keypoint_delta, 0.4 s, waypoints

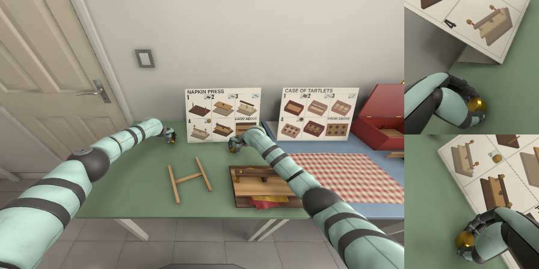R 170 554 494, 0 100 0, -37 0 93, 20, tips 13 22 104, 21 55 105, 6 54 105. L -177 553 558, 0 100 0, -38 0 -93, 20, tips 13 -23 104, 20 -55 105, 6 -56 105. Base. Head 0 34. Camera 571, 0 67 74, 100 0 0

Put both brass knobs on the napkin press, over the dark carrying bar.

R495439486499501516504501486t501511497i499494498m500495498 L506438480508501513490501488t501487496i499506499m500508497 E500499
